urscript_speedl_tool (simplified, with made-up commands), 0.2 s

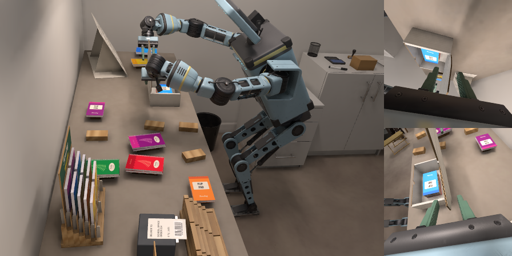R -171 721 1831, 12 71 -70, -99 1 -15, 44. L -119 720 1525, -11 72 69, -99 1 -17, 45. Base. Camera 882, 6 53 84, 99 -10 0

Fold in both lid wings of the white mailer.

right: speedl(in_tool([-0.002, 0.004, 0.005, 0.00, 0.00, 0.00]), a=5)
right: rq_move(153)
left: speedl(in_tool([0.003, -0.001, 0.000, 0.00, 0.00, 0.00]), a=5)
left: rq_move(152)
set_base([0.000, 0.000, 0.00])
